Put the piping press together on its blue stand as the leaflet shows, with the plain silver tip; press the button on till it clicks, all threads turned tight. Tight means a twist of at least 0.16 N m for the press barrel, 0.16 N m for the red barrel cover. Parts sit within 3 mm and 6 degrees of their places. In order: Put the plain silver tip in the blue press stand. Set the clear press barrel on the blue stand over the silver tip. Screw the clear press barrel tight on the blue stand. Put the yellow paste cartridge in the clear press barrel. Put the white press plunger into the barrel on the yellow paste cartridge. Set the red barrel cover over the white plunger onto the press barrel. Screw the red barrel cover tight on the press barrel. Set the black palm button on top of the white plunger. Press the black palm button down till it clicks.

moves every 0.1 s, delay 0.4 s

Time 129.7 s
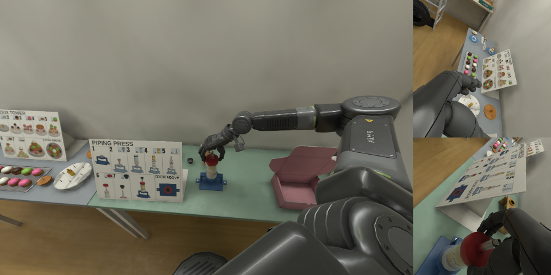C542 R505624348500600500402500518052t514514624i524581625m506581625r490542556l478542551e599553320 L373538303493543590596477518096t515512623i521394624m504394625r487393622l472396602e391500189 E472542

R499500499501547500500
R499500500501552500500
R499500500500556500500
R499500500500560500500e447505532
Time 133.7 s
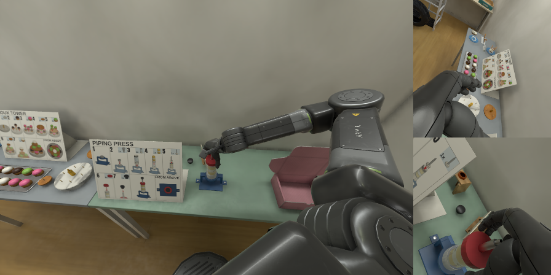C542 R505625348501600500437501578068t515505624i524588626m506588625r490541566l479539559e595550323 L373539303493543590596477518096t515512623i521394624m504394625r487393622l472396602e391500189 E472542

R500499502500468500500e497500502
R500499501500467500500e498511503
R500499499500465500500
R500499499500464500500
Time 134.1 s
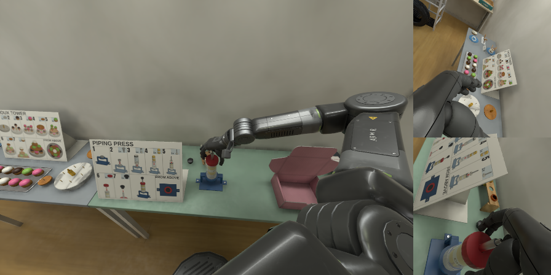C542 R505625348501600500408500539068t515505624i524588626m506588625r490541566l479539559e598549320 L373539303493543590596477518096t515512623i521394624m504394625r487393622l472396602e392500189 E472542

R500500499500459500500
R500500499500451500500
R499499499499445500500
R499499500499441500500e457505525
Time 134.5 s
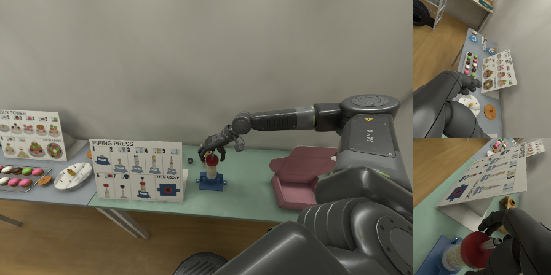C542 R505625348501600501400501495068t515505624i524588626m506588625r490541566l479539559e596552322 L373538303493543590596477518096t515512623i521394624m504394625r487393622l472396602e392499189 E472542

R499499500500441500500
R499499500500440500500e450500522
R500499499500440500500
R500499499500441499500e452496514
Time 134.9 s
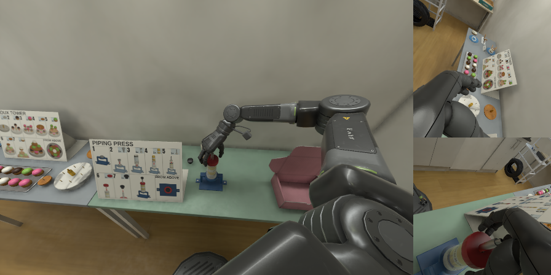C542 R505625348501600500425500434068t515505624i524588626m506588625r490541566l479539559e585555330 L373538303493543590596477518096t515512623i521394624m504394625r487393622l472396602e392499189 E472542

R501500499501440499500
R501499500501441499500m500499500
R501499500500444499500t500505500i500496500m500495500e466495505
R501499500500451499500
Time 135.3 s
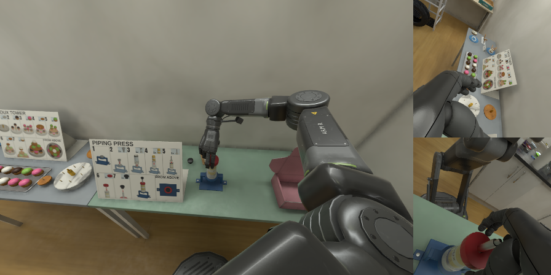C542 R505625348499600500494500400068t515505624i524588626m506588625r490541566l479539559e567556337 L373538303493543590596477518096t515512623i521394624m504394625r487393622l472396602e392499189 E472542

R501499500501465500500t500505500i500495500m500495500
R501499499501483500500t500504500i500495500m500495500
R501499499501504500500t500504500i500495500m500495500
R501499499500524500500t500499500i500495500m500500499
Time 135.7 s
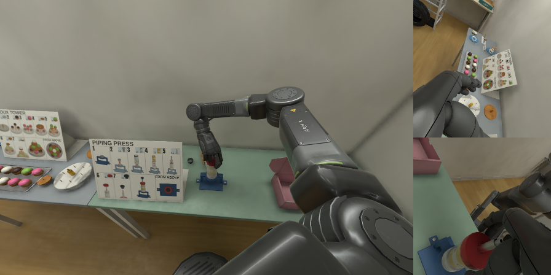C542 R505625348500600500562500422061t515509624i524585626m506584625r490541566l479539559e554554339 L373538303493543590596477518096t515512623i521394624m504394625r487393622l472396602e392499189 E472542

R501500500500541500500t500505500i499498500m500498500e516503498
R501500500500552500500t501514499i499495500m500494499r500500498l500500498
R501499500500557500500t502522497i499491499m500490498r500500497
R501500499500559501500t502521497i499490499m500489498l501500497e542503492
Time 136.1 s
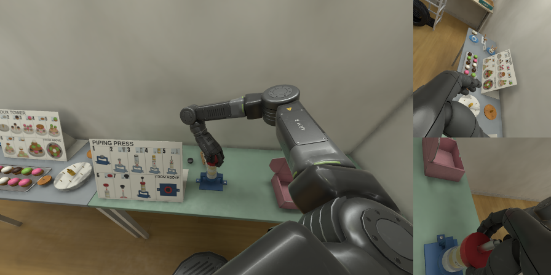C542 R505625348500600501565500424055t515511625i524581626m506581625r490541566l479539559e554554340 L373538303493543590596477518096t515512623i521394624m504394625r487393622l472396602e392499189 E472542

R501499499500559501500t502522496i499488498m500487497r500500497
R501499499501560501500r500500497l501501498
R501499499501559500500l500500498e550499480 Le500501500
R501499499501560500500r500500497l500500498
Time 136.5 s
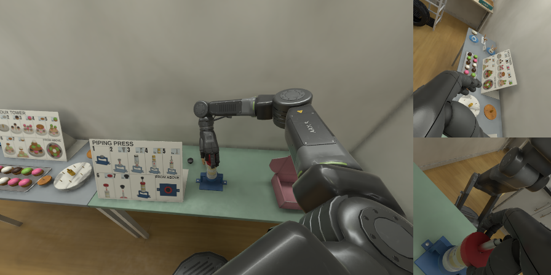C542 R505625348501600500499500400052t515513624i524581626m506581625r490541563l479539557e565556337 L373539303493543590596477518096t515512623i521394624m504394625r487393622l472396602e392499189 E472542

R501499499500559501500e545495475
R501499499501558501500t503522497r500501497l500501498
R501499499501552501500
R501499499501545500500
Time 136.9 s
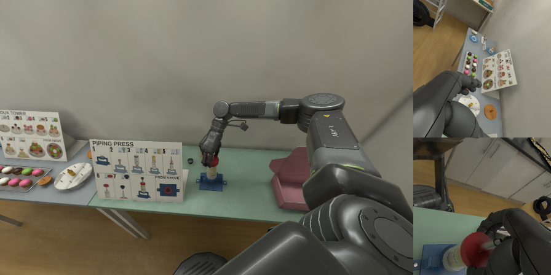C542 R505625348501600500429501430052t515513624i525580625m507580625r490540560l479540554e583556331 L373539303493543590596477518096t515512623i521394624m504394625r487393622l472396602e392500189 E472542

R501499499500539500500t503522496i498488499r500501498l500501498e516492487
R500499499500536500500
R500499498501536500500e511506492
R500499498501535500500r499501499l500501500
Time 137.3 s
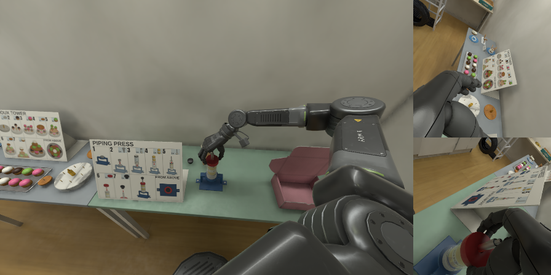C542 R505626348501600500400501492052t515513624i525581625m507580625r490541558l479540553e596554323 L373539303493543590596477518096t515512623i521394624m504394625r487393622l472396602e392500189 E472542

R501500499501536500500
R501500499500539499500
R500499499501543499500
R500499499501548499500
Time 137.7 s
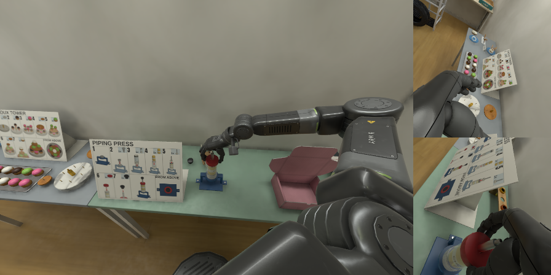C542 R505625348500600500408500539052t515513624i524581625m506580625r490542556l478542551e600554319 L373538303493543590596477518096t515512623i521394624m504394625r487393622l472396602e392499189 E472542

R500500499501552500500
R500500500501557500500
R500499500501560499500
R500499500500560499500e443506529
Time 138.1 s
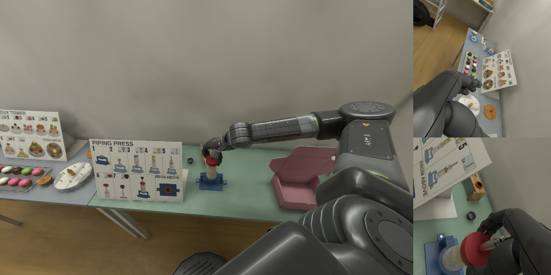C542 R505625348500600500442501581052t516513624i524581626m506580625r490543556l478542551e597557322 L373538303493543590596477518096t515512623i521394624m504394625r487393622l472396602e392499189 E472542

R500499500500560499500
R500500500500560499500e443500519
R500500499500559498500e445484516
R500499499500557498500t501514498i499493499m500493499e449472510
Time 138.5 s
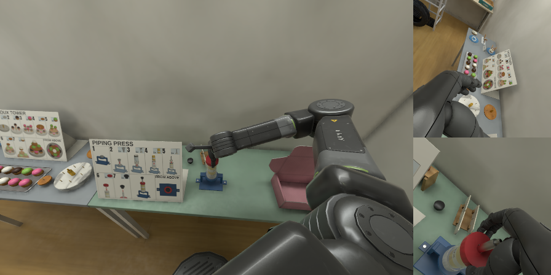C542 R505625348499600500513500599052t516513624i524581626m506580625r490543556l478542551e579560333 L373538303493543590596477518096t515512623i521394624m504394625r487393622l472396602e392499189 E472542

R500499500500551498500t500502500i500499500m500499500e460471506
R500499500500540499500t500499500i500501500m500501500e470475502
R500499500500522500500t500499500i500502500m500501500
Rt501498500i500502500m500502500
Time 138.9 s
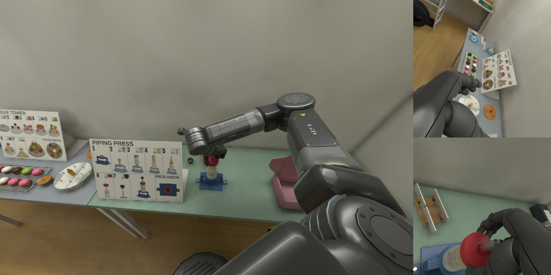C542 R505625348499600501579500562052t516512624i524580625m506580625r490543556l478542551e560555339 L373538303493543590596477518096t515512623i521394624m504394625r487393622l472396602e392499189 E472542

Rt501498500i500502500m500502500
Rt501494500i500506500m500507500r500499502l500499502
Rt500495500m500506500r500499503l500499503
Rm500504500r500498507l501498505
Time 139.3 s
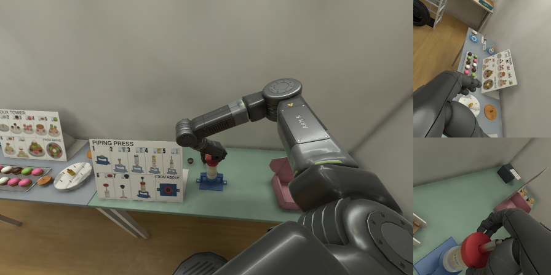C542 R505625348500600501596500530057t515510624i524583625m506582625r490543556l478542551e553549339 L373538303493543590596477518096t515512623i521394624m504394625r487393622l472396602e392499189 E472542

R501499499500495500500t499499500l501499503
R501499499500481500500r500500503l501498504
R501499500500465500500r500500502
R501499500500451500500t500501500r500500502l501499503e522489496
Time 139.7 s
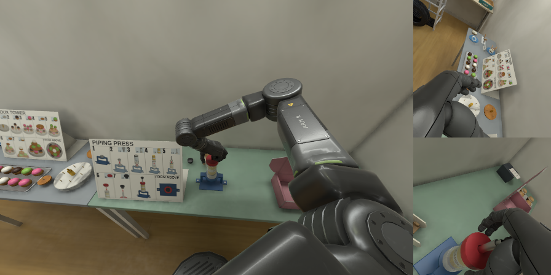C542 R505625348500600501595500530068t516505624i524588625m507588625r490541559l478541554e552549339 L373538303493543590596477518096t515512623i521394624m504394625r487393622l472396602e392499189 E472542

R502499499500445500500r500500502
R501499499500442500500r500500502e540488491
R501500498500440500500e551497487
R500499499500440500500e560508481 Le499502500
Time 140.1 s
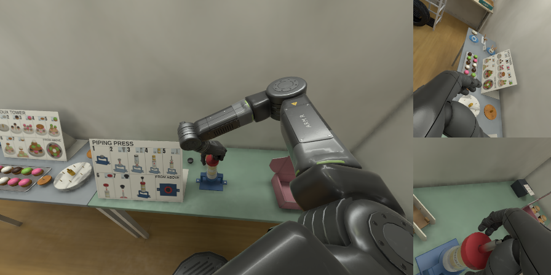C542 R505625348500600500577500564069t515505624i524588625m507588625r490540564l479539558e557547339 L373538303493543590596477518096t515512623i521394624m504394625r487393622l472396602e392499189 E472542

R501499499500441500500e566518475
R501499500500441500500
R501498500500443500500
R501499500500448501500
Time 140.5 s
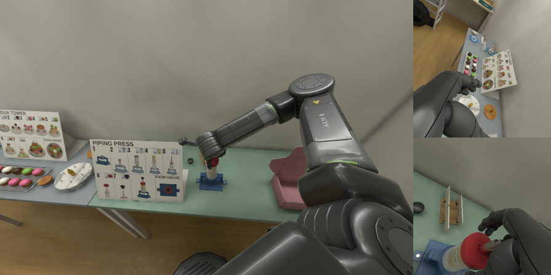C542 R505626348500600500510500600068t515505624i524588625m507588625r490540566l479539559e575546334 L373539303493543590596477518096t515512623i521394624m504394625r487393622l472396602e392500189 E472542

R501499501500453501500
R500500501500458501500e514493488
R499499501500464501500
R499499501500468501500
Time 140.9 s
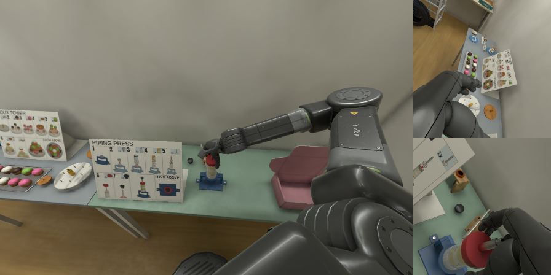C542 R505625348501600500440501580068t515505624i524588625m507588625r490540566l479539559e594550324 L373538303493543590596477518096t515512623i521394624m504394625r487393622l472396602e391500189 E472542

R500499501500469500500e498500501
R500499502500468500500e500510502
R501499500500467500500e497518504
R500499500500466500500
